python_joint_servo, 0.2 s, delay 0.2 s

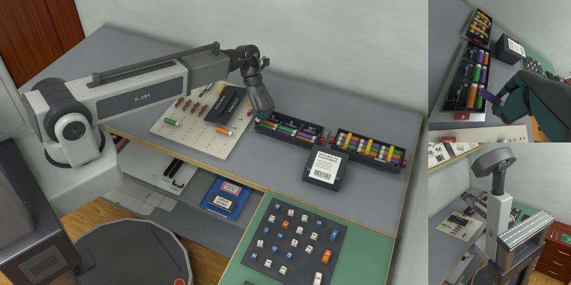R joints 2 81 123 -29 -84 93, 653 -97 87, -3 14 -99, -2 -99 -14, 0, tips 15 36 122, 16 63 122, 7 32 70, -8 28 64, -17 31 56. Torso joints 692. Base. Camera -63 -805 1030, 40 55 -73, 80 -60 -2
arm.servo_j([0.026, 1.421, 0.123, -0.506, -1.461, 1.620])
arm.gripper.move(0.000)
arm.move_thumb(0.015, 0.036, 0.122)
arm.move_index(0.016, 0.063, 0.122)
arm.move_middle(0.007, 0.032, 0.070)
arm.move_ring(-0.008, 0.028, 0.064)
arm.move_little(-0.017, 0.031, 0.056)
torso.move(0.692)
base.move(0.000, 0.000, 0.000)

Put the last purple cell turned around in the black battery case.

arm.servo_j([0.068, 1.433, 0.141, -0.390, -1.229, 1.063])
arm.move_thumb(0.017, 0.048, 0.116)
arm.move_index(0.018, 0.051, 0.119)
arm.move_middle(0.007, 0.032, 0.071)
arm.move_ring(-0.008, 0.028, 0.062)
arm.move_little(-0.017, 0.031, 0.057)
